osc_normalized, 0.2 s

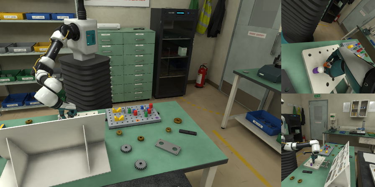R 387 -475 37, 0 0 -100, -1 100 0, 7, tips 15 31 124, 15 63 125, 6 43 73, -10 40 64, -21 39 58. Base. Camera 1183 -925 624, -51 74 -45, 82 58 3

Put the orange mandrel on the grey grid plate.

[0.028, 0.025, 0.096, 0.003, 0.002, -0.069, 1.00, 0.005, 0.019, -0.008, 0.006, -0.023, -0.008, 0.000, 0.001, -0.008, 0.000, 0.000, -0.008, 0.004, 0.000, -0.008, 0.000, 0.000, 0.000]
